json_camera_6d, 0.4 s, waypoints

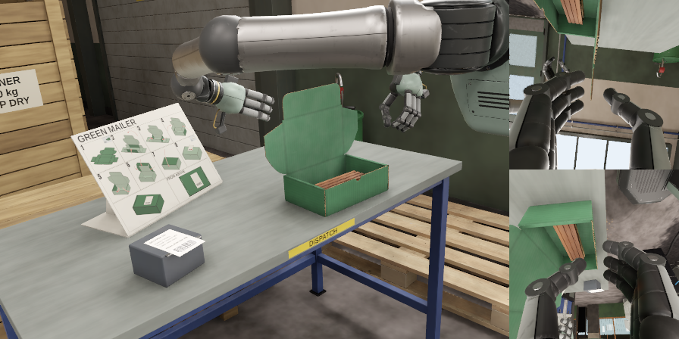R 394 -131 1320, -31 95 4, 58 22 -78, 23, tips 0 -20 143, 23 20 146, 0 21 146, -23 20 146. L 20 -163 1250, 77 17 61, -58 -18 79, 25, tips 0 22 145, 23 -21 147, 0 -21 147, -23 -21 146. Base. Camera 541, -8 -94 -33
{"right": {"position": [0.394, -0.131, 1.320], "rotation": [0.751, 0.222, 0.622, 0.583, 0.220, -0.782], "gripper": 0.023, "thumb": [0.000, -0.020, 0.143], "index": [0.023, 0.020, 0.146], "middle": [0.000, 0.021, 0.146], "ring": [-0.023, 0.020, 0.146]}, "left": {"position": [0.020, -0.163, 1.250], "rotation": [-0.248, 0.968, 0.042, -0.585, -0.184, 0.790], "gripper": 0.025, "thumb": [0.000, 0.022, 0.145], "index": [0.023, -0.021, 0.147], "middle": [0.000, -0.021, 0.147], "ring": [-0.023, -0.021, 0.146]}, "base": [0.000, 0.000, 0.000]}

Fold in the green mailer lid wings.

{"right": {"position": [0.370, -0.185, 1.418], "rotation": [0.696, 0.381, 0.609, 0.585, 0.191, -0.788], "gripper": 0.026, "thumb": [0.000, -0.022, 0.145], "index": [0.023, 0.021, 0.147], "middle": [0.000, 0.021, 0.147], "ring": [-0.023, 0.021, 0.147]}, "left": {"position": [0.019, -0.163, 1.250], "rotation": [-0.246, 0.968, 0.043, -0.585, -0.184, 0.790], "gripper": 0.025, "thumb": [0.000, 0.022, 0.145], "index": [0.023, -0.021, 0.147], "middle": [0.000, -0.021, 0.147], "ring": [-0.023, -0.021, 0.146]}, "base": [0.000, 0.000, 0.000]}
